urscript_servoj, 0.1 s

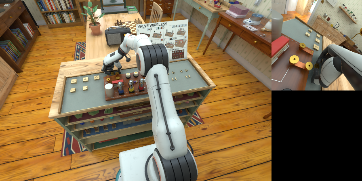R joints 0 49 67 24 75 -121, 745 152 6, 1 5 -100, 18 98 5, 9, tips 24 45 154, 25 88 157, 9 62 105, -14 57 94, -30 55 85. Torso joints 462. Base. Camera 16 139 673, 62 -14 -77, -23 -97 0
servoj([-0.0051, 0.8527, 1.1716, 0.4164, 1.3090, -2.1137])
rq_move(239)
set_thumb([0.024, 0.045, 0.154])
set_index([0.025, 0.088, 0.157])
set_middle([0.009, 0.062, 0.105])
set_ring([-0.014, 0.057, 0.094])
set_little([-0.030, 0.055, 0.085])
set_torso([0.462])
set_base([0.000, 0.000, 0.0000])

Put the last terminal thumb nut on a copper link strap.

servoj([-0.0048, 0.8548, 1.1742, 0.4188, 1.3057, -2.1160])
rq_move(238)
set_thumb([0.024, 0.040, 0.154])
set_index([0.025, 0.088, 0.156])
set_ring([-0.014, 0.057, 0.093])
set_little([-0.030, 0.055, 0.084])
set_base([0.000, 0.000, -0.0001])
